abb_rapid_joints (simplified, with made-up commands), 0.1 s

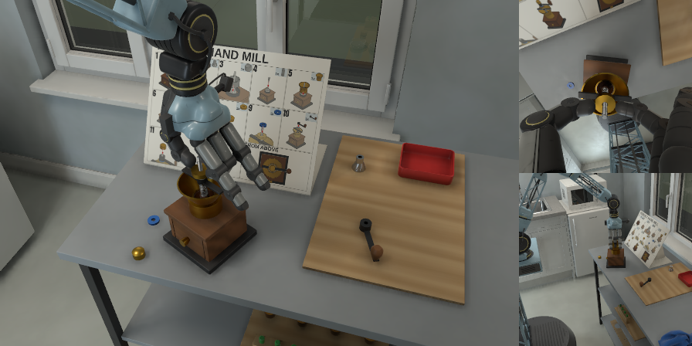R joints -23 30 -29 106 19 49 92, 695 1 188, 1 0 -100, -31 -95 0, 31, tips 0 -28 158, 30 122 159, 0 26 160, -30 123 159. Torso joints 521. Base. Camera 107 -351 769, 70 28 -66, 35 -94 -3
MoveAbsJ [-22.6,30.0,-29.2,105.6,19.0,49.0,92.3], v10, fine, tool0;
g_MoveTo 30.8;
Set_thumb [0.0,-28.1,158.1];
Set_index [30.3,122.1,159.3];
Set_middle [0.0,26.0,160.4];
Set_ring [-30.3,122.8,158.8];
Set_torso [521.2];
Set_base [0.0,0.0,0.0];

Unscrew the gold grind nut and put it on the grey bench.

MoveAbsJ [-27.0,31.4,-35.2,105.6,23.0,49.9,113.5], v300, fine, tool0;
g_MoveTo 30.7;
Set_thumb [0.0,-27.9,158.1];
Set_index [30.3,125.3,156.2];
Set_middle [0.0,25.3,160.2];
Set_ring [-30.3,125.2,157.1];
